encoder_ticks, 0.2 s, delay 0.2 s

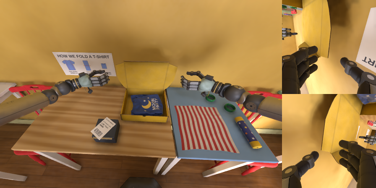R joints 96 74 -122 105 17 17 -22, 651 -247 249, 68 73 -12, -73 64 -24, 44, tips 0 -32 145, 23 30 147, 0 30 147, -23 30 146. L joints 66 66 -89 86 16 37 -10, 684 249 232, 56 -83 0, 83 56 0, 50, tips 0 34 145, 23 -33 146, 0 -33 147, -23 -33 146. Torso joints 685. Base. Head 2 46. Camera 135 2 633, 69 2 -72, 3 -100 0
3139,2887,658,3241,2246,2238,1800,44,0,-32,145,23,30,147,0,30,147,-23,30,146,2795,2794,1031,3030,2235,2466,1932,50,0,34,145,23,-33,146,0,-33,147,-23,-33,146,685,0,0,2048,2068,2570

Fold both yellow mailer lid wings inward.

3036,2822,699,3086,2370,2385,1966,45,0,-32,145,23,30,147,0,31,147,-23,30,147,2795,2795,1031,3030,2235,2466,1931,50,0,35,145,23,-33,147,0,-33,146,-23,-32,147,685,0,0,2048,2067,2571
